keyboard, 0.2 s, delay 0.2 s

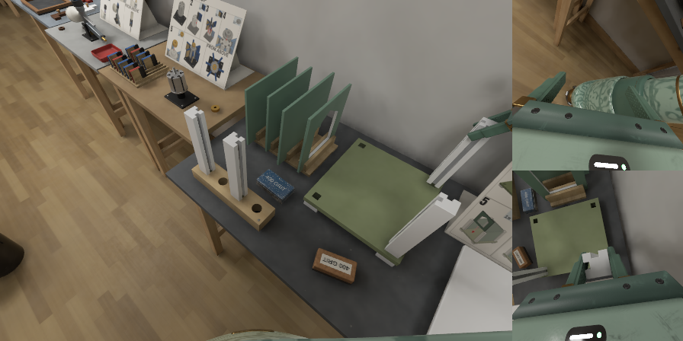R 532 418 445, -39 85 36, 68 0 74, 36. L -354 729 -14, 55 62 56, 83 -40 -38, 110. Base. Head -2 52. Camera 1475, 0 79 61, 100 0 0

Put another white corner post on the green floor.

R> f5 x10
